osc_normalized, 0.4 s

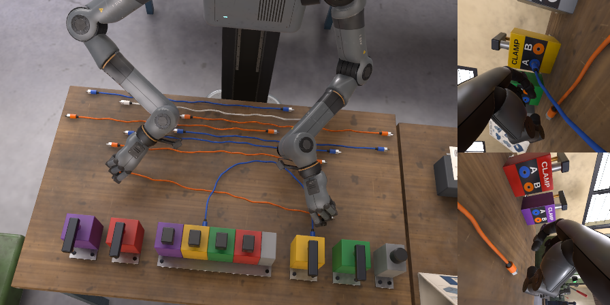R 519 -359 51, 0 -68 -73, 95 -23 22, 16, tips 17 24 107, 26 69 109, 6 44 75, -13 40 67. L 595 273 42, 21 64 -74, -97 3 -25, 15, tips 17 -24 108, 26 -68 109, 6 -44 75, -13 -40 66. Base. Camera 992 -3 1234, -43 -2 -90, -10 99 2

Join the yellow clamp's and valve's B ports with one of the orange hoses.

[-0.020, -0.033, -0.080, 0.006, -0.002, -0.064, 0.66, 0.000, 0.000, 0.000, 0.000, 0.000, 0.000, 0.000, 0.000, 0.000, 0.000, 0.000, 0.000, -0.004, 0.000, -0.027, 0.029, 0.034, 0.080, 0.68, 0.000, 0.000, 0.000, 0.000, 0.000, 0.000, 0.000, 0.000, 0.000, 0.000, 0.000, 0.000, 0.000, 0.000, 0.000]
